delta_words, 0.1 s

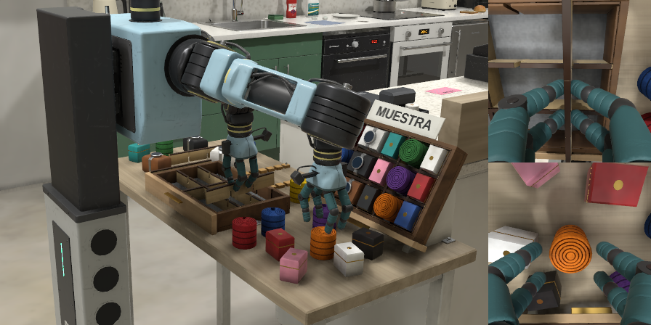R 179 575 1329, 0 100 0, -55 0 83, 55, tips 19 -36 131, 19 35 131, -19 35 131, -19 -35 131. L -4 577 1556, 2 100 7, 55 5 -83, 0, tips 19 6 130, 19 -9 131, -19 -9 130, -19 6 130. Base. Camera 662, 0 32 95, 100 -1 0

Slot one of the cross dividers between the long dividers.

R right 0 tipaway 0 open 1t500500500i500500500m500500500r500500500 L down 7 near 1 tipaway 0t500474482i500539469m500537471r500465473 B500500500
